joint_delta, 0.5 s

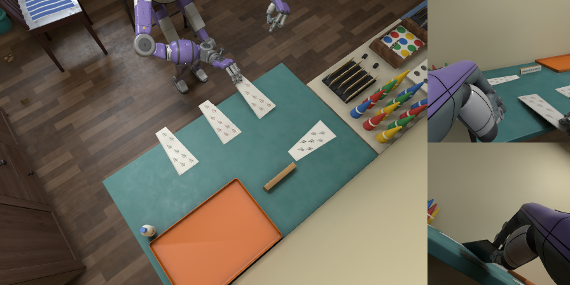R joints 82 39 -84 102 -54 -66 109, 639 -100 37, 89 4 -46, 46 3 89, 0, tips 15 40 124, 21 55 125, 3 54 125, -12 51 121. L joints 90 47 -42 116 49 -61 62, 601 94 189, 26 -53 -81, -95 0 -31, 0, tips 21 -44 80, 18 -48 124, 7 -44 74, -10 -40 66. Torso joints 303. Base. Camera 1117 -616 1021, -28 22 -93, 61 79 1

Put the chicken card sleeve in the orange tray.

R572538541615578481408500t501514495i500489496m501494497r500498499 L499500500500499501500500t500499500i500501500m500500500r500500500
